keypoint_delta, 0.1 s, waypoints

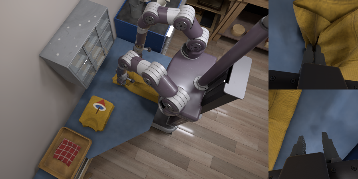R 17 1095 659, -10 99 4, -26 -6 96, 39. L -88 1162 462, 0 100 -1, 60 0 80, 6. Base. Camera 1957, 0 94 33, 100 0 0

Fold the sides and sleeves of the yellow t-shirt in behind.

R500500499500500501500500501 L504504499501501504500501494 B500500500
